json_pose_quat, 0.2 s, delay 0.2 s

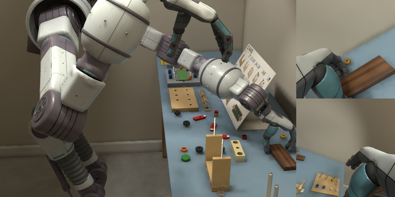R 470 -601 1352, 1 1 -100, 96 -26 1, 119, tips 21 -14 152, 30 130 154, 6 130 155. L 845 -248 821, 0 1 -100, -99 -13 0, 72, tips 21 -11 153, 34 -104 154, 9 -104 155. Base. Camera 331 -1613 1696, 0 91 -42, 100 -2 -3
{"right": {"position": [0.470, -0.601, 1.352], "rotation": [0.001, 0.795, 0.607, 0.006], "gripper": 0.119, "thumb": [0.021, -0.014, 0.152], "index": [0.030, 0.130, 0.154], "middle": [0.006, 0.130, 0.155]}, "left": {"position": [0.845, -0.248, 0.821], "rotation": [0.002, -0.752, 0.659, 0.004], "gripper": 0.072, "thumb": [0.021, -0.011, 0.153], "index": [0.034, -0.104, 0.154], "middle": [0.009, -0.104, 0.155]}, "base": [0.000, 0.000, 0.000]}

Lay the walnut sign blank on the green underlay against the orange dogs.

{"left": {"position": [0.844, -0.249, 0.822], "rotation": [0.001, -0.752, 0.659, 0.004], "gripper": 0.062, "thumb": [0.021, -0.018, 0.153], "index": [0.034, -0.099, 0.154], "middle": [0.009, -0.099, 0.154]}}
